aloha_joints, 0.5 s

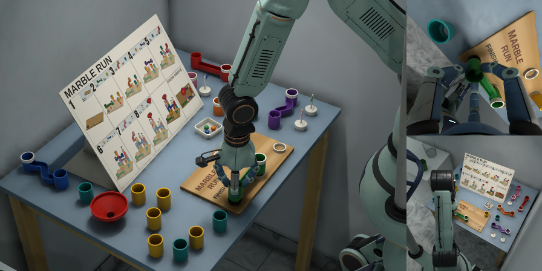R joints -38 33 123 -17 19 112, 295 252 66, 0 -1 -100, 53 -85 1, 27, tips 0 -21 145, 18 11 146, -19 11 145. Torso joints 272. Base. Camera -347 1207 1202, 47 -60 -65, -80 -61 -1
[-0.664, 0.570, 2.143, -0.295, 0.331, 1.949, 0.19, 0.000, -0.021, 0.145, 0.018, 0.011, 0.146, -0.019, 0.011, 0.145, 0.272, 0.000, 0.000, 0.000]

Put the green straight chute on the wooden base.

[-0.662, 0.604, 2.136, -0.322, 0.304, 1.976, 0.09, 0.000, 0.000, 0.134, -0.011, -0.007, 0.125, 0.011, -0.006, 0.125, 0.272, 0.000, 0.000, 0.000]
